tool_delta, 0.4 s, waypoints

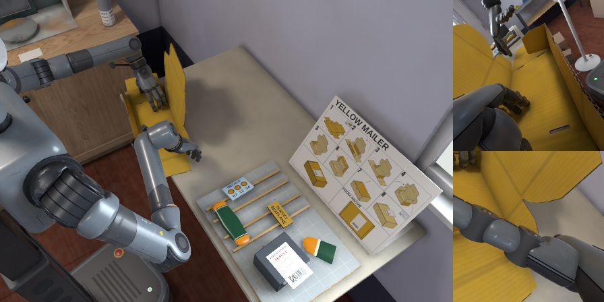R -166 1124 775, -18 97 -19, 65 26 71, 90, tips 123 0 31, 29 107 123, 6 107 125, -18 107 121. L -312 1151 1099, 3 100 0, -61 2 79, 96, tips 17 13 122, 29 -106 123, 6 -107 125, -18 -107 121. Base. Camera 2019, 0 81 59, 100 0 0

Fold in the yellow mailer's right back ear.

R478531492498491467499t500500500i500500500m500500500r500500500 L500500511496502499500t500500500i500500500m500499502r500500500 B500500500
